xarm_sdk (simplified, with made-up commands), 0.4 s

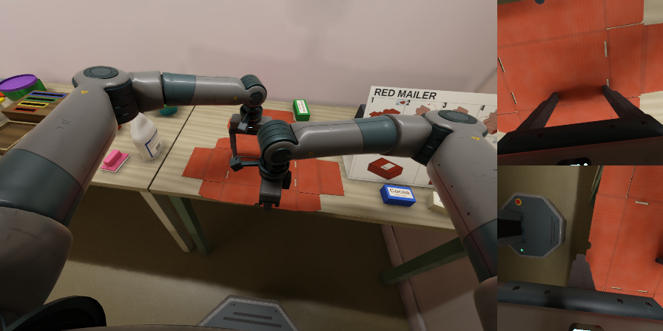R 432 -14 815, 1 0 -100, 100 -4 1, 0. L 653 58 795, 0 0 -100, 3 100 0, 111. Base. Camera 131 8 1349, 65 7 -76, 11 -99 0
right.set_servo_cartesian([431.5, -14.2, 814.6, 179.7, -0.1, 87.7])
right.set_gripper_position(0)
left.set_servo_cartesian([653.3, 58.0, 794.9, -180.0, 0.1, 178.0])
left.set_gripper_position(736)
base.move(0.0, 0.0, 0.0)

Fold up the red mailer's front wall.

right.set_servo_cartesian([438.2, -14.4, 790.2, 179.8, 0.0, 87.7])
left.set_servo_cartesian([653.0, 59.9, 786.9, -180.0, -0.1, 178.1])
left.set_gripper_position(737)
